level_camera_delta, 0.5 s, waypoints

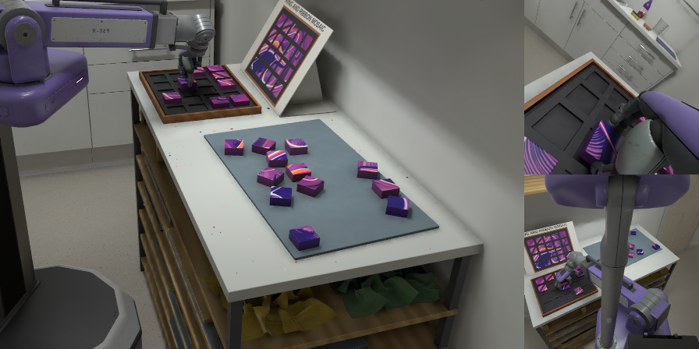R -198 773 1914, 0 100 0, -36 0 93, 45, tips 15 16 122, 24 75 123, 6 75 123, -8 28 64, -17 30 56. Base. Camera 827, 3 50 87, 100 -5 0

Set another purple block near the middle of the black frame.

R501516500500499500485t502524494i499488498m500488496r500500498l500500501 B500500500
